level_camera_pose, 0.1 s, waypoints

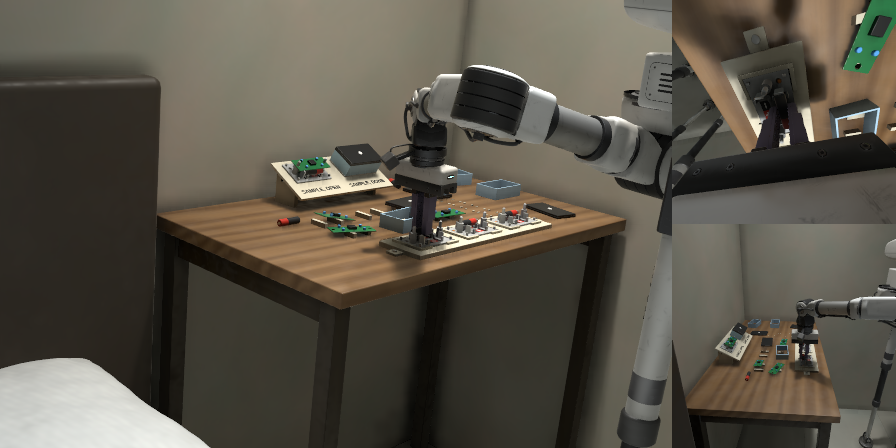R 198 443 1632, 4 100 3, -71 1 71, 13. Base. Camera 480, 2 27 96, 100 -9 0
R550611658504600503429501571013 B500500500

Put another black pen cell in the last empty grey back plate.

R550613658504600503429501571000
